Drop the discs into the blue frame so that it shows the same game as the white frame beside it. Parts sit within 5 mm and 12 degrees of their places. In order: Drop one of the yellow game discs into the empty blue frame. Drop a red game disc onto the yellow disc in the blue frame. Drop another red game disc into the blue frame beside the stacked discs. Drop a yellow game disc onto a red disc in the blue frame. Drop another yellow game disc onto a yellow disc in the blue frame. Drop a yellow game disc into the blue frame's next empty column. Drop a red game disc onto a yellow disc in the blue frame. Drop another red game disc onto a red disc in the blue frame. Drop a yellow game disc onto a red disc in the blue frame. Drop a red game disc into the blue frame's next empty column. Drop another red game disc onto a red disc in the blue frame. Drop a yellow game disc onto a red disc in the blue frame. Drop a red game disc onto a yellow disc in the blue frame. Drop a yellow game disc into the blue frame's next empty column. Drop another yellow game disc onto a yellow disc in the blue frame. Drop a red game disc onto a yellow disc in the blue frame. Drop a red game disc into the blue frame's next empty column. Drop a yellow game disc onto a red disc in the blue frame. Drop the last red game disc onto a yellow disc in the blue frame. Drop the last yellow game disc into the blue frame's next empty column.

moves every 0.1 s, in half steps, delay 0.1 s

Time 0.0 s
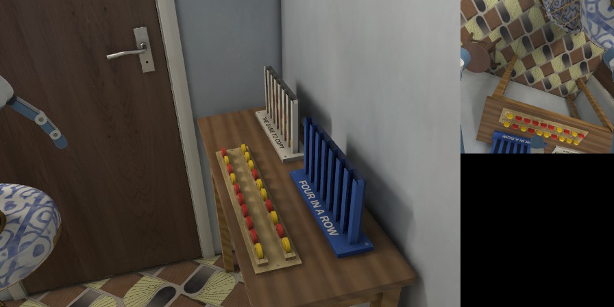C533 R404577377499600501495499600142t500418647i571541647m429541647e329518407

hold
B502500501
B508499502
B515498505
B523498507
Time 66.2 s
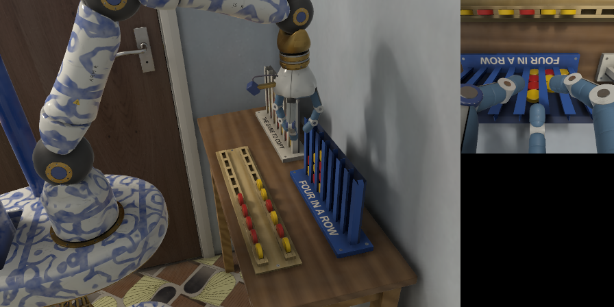C533 R520613443501600500532500595031t500476647i520512646m480512646e447528423

R396530492
R403542493
R409554496
R426572498
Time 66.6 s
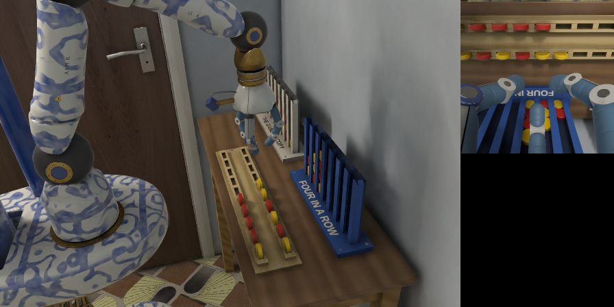C533 R499620442501600500532500595031t500476647i520512646m480512646e431521421

R445588498
R463598499
R479600500
R490586499
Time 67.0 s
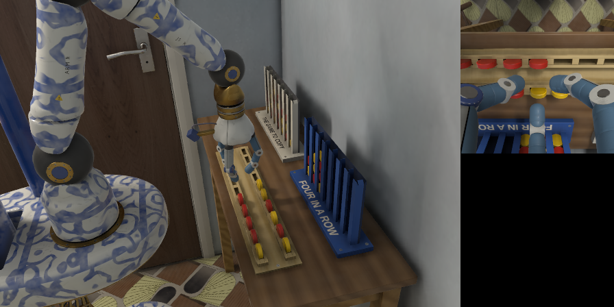C533 R488639442500600500532500595031t500476647i520512646m480512646e430521421

R497566500
R499546501
R500532500
R500518500
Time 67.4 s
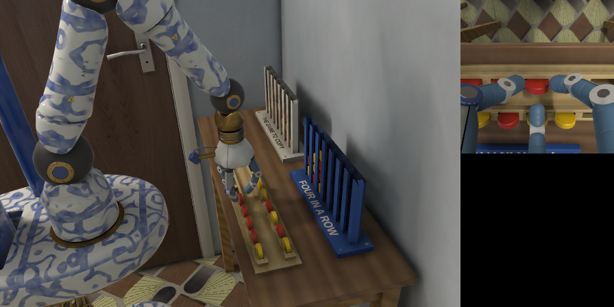C533 R488652442500600500532500595031t500476647i520512646m480512646e440525424

hold
hold
hold
R500506500t500505500i496498500m504498500
R499512501t500511500i492495500m508495500
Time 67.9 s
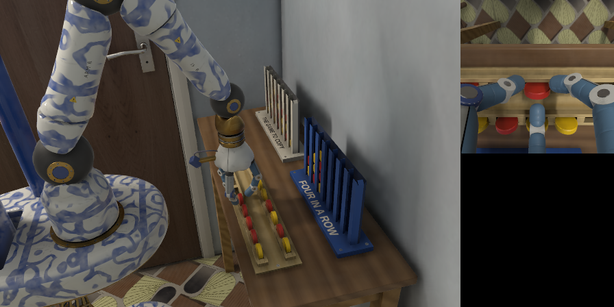C533 R488654442500600500532500595031t500476647i520512646m480512646e442526425

R499514501501498501500t500503499i497499499m502499499
R499510501t500506498i493496497m507496497
R500506500500500500500t500503500i498499500m502499500
hold
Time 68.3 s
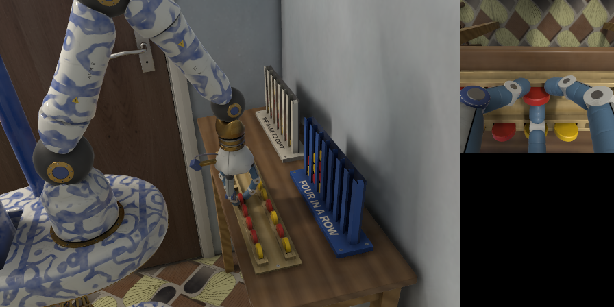C533 R487656442499600500531500595019t500483646i515509645m485509645e444527425

Ri499500502m497502502
Ri501500500m499500500
R500496500t500503498i496498498m504497498
R500484500t500507496i491495495m511494495
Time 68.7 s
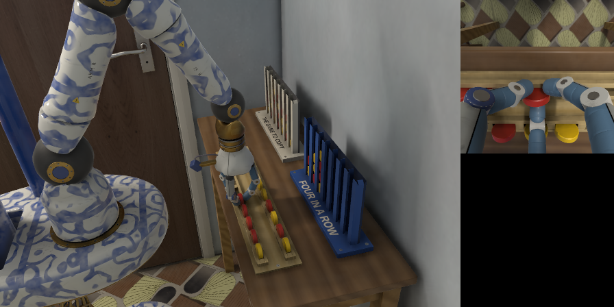C533 R487656442500600500532500595015t500486647i513508646m485509647e444527425

R501466499t500507497
R507440498i494497497
R514418497i497500499m508494496
R527404494i497502500m508493496
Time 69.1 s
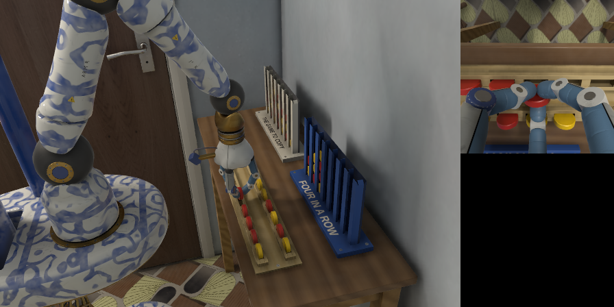C533 R488650442500600500532500595007t500490645i509503643m487508646e439524423

R536402493
R550406489m508492495
R559408489
R567416485
